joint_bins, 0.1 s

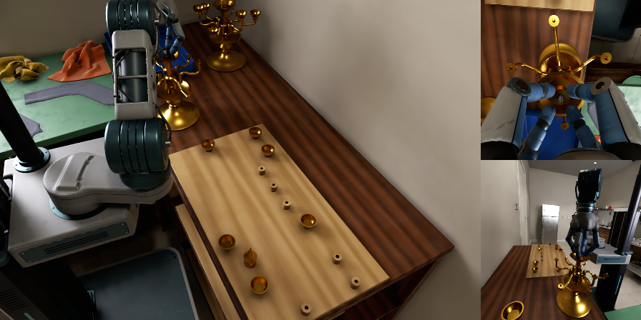R joints 22 -97 44 44 16 92 -85, 362 403 271, -1 0 -100, -81 59 1, 32, tips 0 -26 157, 26 0 157, 0 26 158, -26 0 157. Torso joints 591. Base. Camera 223 -656 853, 24 65 -72, 94 -35 -1

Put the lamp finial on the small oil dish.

129 128 129 126 121 129 134 55 128 125 128 131 128 128 128 130 128 126 128 128 128 128 128 128
